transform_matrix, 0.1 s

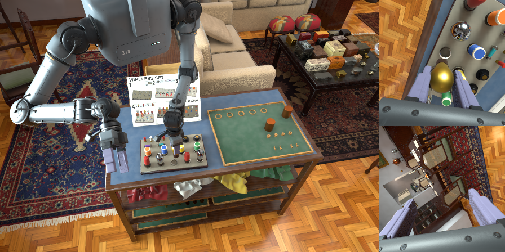R 525 -291 1295, 85 -22 -47, -37 38 -85, 94. L 332 8 983, 1 1 -100, -99 14 -1, 40. Base. Camera 1038 -324 2030, -57 33 -75, 50 86 0
right matrix: -0.365 -0.370 0.854 0.525 -0.899 0.379 -0.220 -0.291 -0.242 -0.848 -0.471 1.295; gripper: 0.094
left matrix: -0.139 -0.990 0.011 0.332 -0.990 0.139 0.007 0.008 -0.009 -0.010 -1.000 0.983; gripper: 0.040
base: 0.000 0.000 0.000

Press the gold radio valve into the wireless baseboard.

right matrix: -0.365 -0.370 0.855 0.525 -0.899 0.379 -0.219 -0.291 -0.243 -0.848 -0.471 1.295
left matrix: -0.140 -0.990 0.012 0.324 -0.990 0.140 0.001 -0.002 -0.003 -0.011 -1.000 0.953; gripper: 0.034
